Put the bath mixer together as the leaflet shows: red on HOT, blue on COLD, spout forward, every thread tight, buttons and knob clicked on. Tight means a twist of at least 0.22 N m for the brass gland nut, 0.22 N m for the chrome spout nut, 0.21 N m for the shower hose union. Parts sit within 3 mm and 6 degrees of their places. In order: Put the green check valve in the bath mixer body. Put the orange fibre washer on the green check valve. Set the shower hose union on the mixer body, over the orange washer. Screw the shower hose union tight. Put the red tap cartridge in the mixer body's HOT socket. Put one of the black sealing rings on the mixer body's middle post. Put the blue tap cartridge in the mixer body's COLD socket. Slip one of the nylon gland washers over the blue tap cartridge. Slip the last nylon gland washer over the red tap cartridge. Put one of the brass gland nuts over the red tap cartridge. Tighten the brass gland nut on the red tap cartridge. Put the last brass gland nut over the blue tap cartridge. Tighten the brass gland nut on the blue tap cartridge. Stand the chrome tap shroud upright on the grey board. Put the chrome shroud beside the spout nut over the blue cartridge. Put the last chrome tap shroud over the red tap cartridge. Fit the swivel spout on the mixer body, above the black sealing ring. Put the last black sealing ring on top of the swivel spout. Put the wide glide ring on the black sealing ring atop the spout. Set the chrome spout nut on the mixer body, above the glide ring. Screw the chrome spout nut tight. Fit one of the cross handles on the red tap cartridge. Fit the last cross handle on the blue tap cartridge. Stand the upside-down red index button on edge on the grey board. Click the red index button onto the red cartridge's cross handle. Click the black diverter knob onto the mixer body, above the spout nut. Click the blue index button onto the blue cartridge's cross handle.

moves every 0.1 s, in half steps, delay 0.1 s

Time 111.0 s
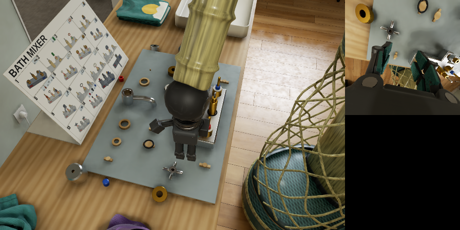C551 R512666360507598521518478596058e542509404

R446544425515494498500e460620482
R449546426512494497500e468626480
R454546435511496498500e483620473
R466542450507498500500e493600474
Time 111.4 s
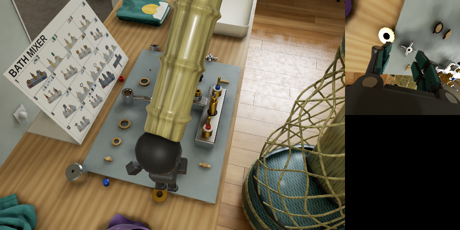C551 R500676344509594532513467593058e533536401

R479534466504498500500e494576490
R489518483e494542499
hold
hold
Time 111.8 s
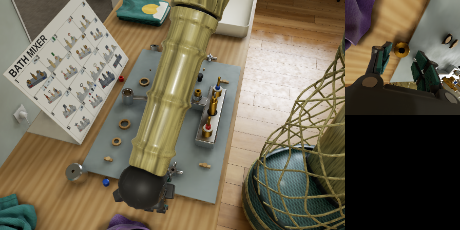C551 R494683336511592537511462592058e531554398

hold
R499516503498498501500
R497530507497500502500
R499532510
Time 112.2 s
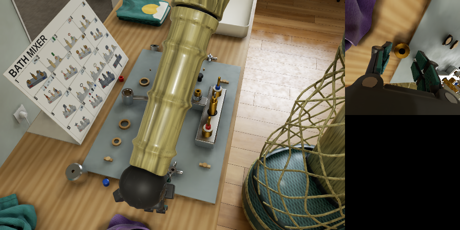C551 R494684336509593536511463592058e531554398

R502524511
R503514505
R501504502
R500500500
